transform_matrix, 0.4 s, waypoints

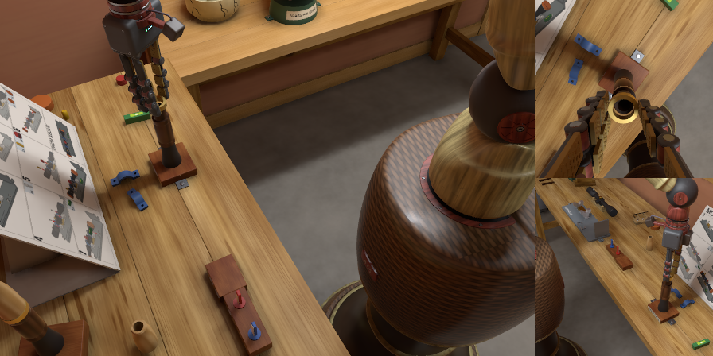R 513 -339 1061, -1 0 -100, -71 -71 0, 34. Camera 521 362 1632, -19 -60 -77, -95 32 -1
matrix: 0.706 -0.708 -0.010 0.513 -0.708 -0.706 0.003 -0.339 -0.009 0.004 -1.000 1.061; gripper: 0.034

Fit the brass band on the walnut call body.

matrix: 0.706 -0.708 -0.010 0.513 -0.708 -0.706 0.004 -0.339 -0.010 0.004 -1.000 1.054; gripper: 0.028
